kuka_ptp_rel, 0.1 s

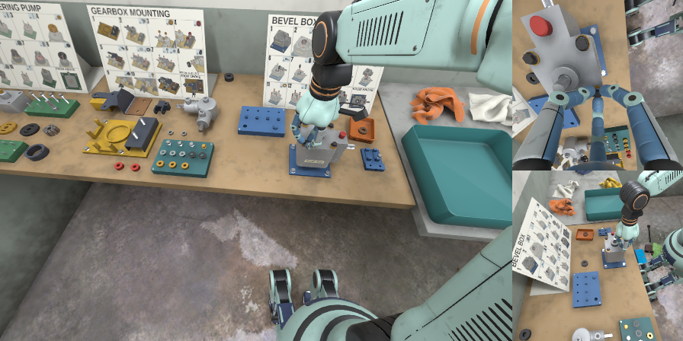R joints -10 3 105 -2 62 -119, 403 71 146, 0 0 -100, -64 77 0, 9, tips 0 -13 147, 11 5 148, -11 7 148. Torso joints 175. Camera 48 210 560, 53 0 -85, 0 -100 0

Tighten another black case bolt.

PTP_REL {A1 -0.01, A2 0.01, A3 0.15, A4 -0.03, A5 -0.21, A6 12.90}
GRIP(0.0)
SET_thumb({thumb_x 0.0, thumb_y 4.9, thumb_z -3.0})
SET_index({index_x -6.1, index_y -3.2, index_z -5.1})
SET_middle({middle_x 6.1, middle_y -3.9, middle_z -4.1})
